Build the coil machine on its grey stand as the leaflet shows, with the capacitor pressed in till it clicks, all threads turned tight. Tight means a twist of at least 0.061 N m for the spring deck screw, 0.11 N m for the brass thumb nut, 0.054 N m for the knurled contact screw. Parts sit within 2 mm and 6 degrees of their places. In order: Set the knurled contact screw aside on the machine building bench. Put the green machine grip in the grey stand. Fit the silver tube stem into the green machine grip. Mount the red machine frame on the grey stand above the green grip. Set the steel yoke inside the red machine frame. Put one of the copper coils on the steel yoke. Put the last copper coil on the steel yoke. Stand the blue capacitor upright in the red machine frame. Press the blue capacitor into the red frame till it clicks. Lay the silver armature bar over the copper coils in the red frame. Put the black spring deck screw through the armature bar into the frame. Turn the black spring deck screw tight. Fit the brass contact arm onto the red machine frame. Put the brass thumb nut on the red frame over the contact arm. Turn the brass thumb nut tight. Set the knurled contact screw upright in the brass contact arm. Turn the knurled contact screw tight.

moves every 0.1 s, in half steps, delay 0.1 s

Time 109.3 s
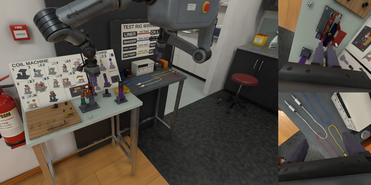C531 R542609577483598511483486598094e605577504 L435624471500600500423500564012e425526404

hold
hold
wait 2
L503500497500546500500
L506500495500590500500
L507500492500602500500
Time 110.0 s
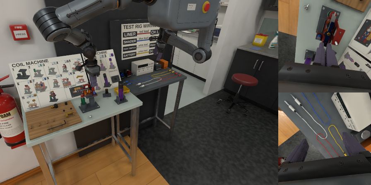C531 R542609577483598511483486598094e605577504 L435624471500600500441500581007e424526403

L504500492500602500500
L501502492500604500500
L500502490500604500500
L498502491500602500500
L497500493498602501500
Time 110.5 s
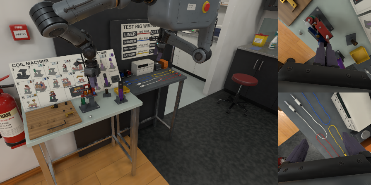C531 R542609577483598511483486598094e605577504 L436624469500600500536499593007e423522403

L495500494498604501500
L493502495500604500500
L492500496500604500500
L492500496500596500510
L496500498500558500505
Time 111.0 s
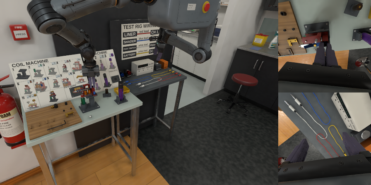C531 R542609577483598511483486598094e605577504 L434624467500600500598500520007e422519403

L499500498500520500500
hold
hold
L498500501
hold
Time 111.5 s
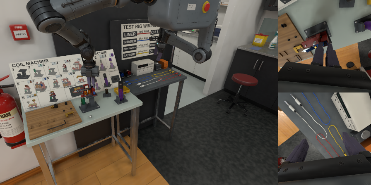C531 R542609577483598511483486598094e605577504 L434624467500600500600500503012e422518403

hold
L500500500500492500500
L504500502500456500500
L507500502500416500500
L510500502500400500500
L508500504500398500500
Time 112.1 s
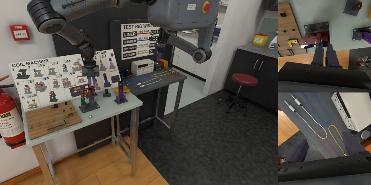C531 R542609577483598511483486598094e605577504 L434624467500600500593500537012e422519403

L505500506500396500500
L506500508500396500500
L503500507500396500500
L502500509500396500500
L499500508500396500500
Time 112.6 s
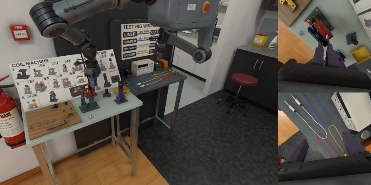C531 R542609577483598511483486598094e605577504 L436624469500600500519500598012e423522403

L498500510500396500500
L496500508500398500500
L495500507500404500488
L497500503500440500500
hold
